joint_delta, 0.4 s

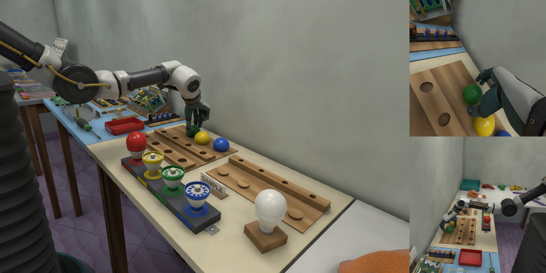R joints 45 0 53 19 -64 -32, 660 -182 37, 0 0 -100, 88 47 0, 65, tips 15 7 124, 23 89 126, 6 87 125, -10 40 66, -21 39 60. Torso joints 374. Base. Camera 96 -854 372, 63 67 -39, 74 -67 4

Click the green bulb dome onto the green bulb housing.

R501500482504517493486t500507500i501494500m500492500r500500499l501500500 B500500500
